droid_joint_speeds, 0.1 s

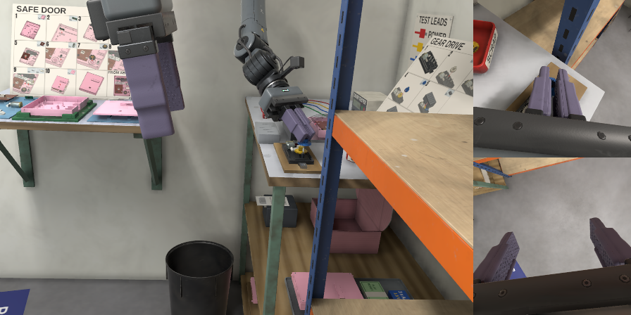R joints 30 80 -43 104 -67 -11 -94, 420 -476 1025, 20 6 -98, 34 -94 1, 94. L joints 43 36 -106 89 22 -21 -119, 483 51 869, 66 -52 -54, -62 -78 0, 10. Torso joints 576. Base. Camera 625 -873 1136, -29 90 -34, 95 32 5

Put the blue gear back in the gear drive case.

[0.00, 0.00, 0.00, 0.00, 0.00, 0.00, 0.01, 0.00, -0.01, -0.01, 0.00, -0.03, 0.00, 0.02, 0.00, 0.92, 0.000, 0.000, 0.000, 0.00]
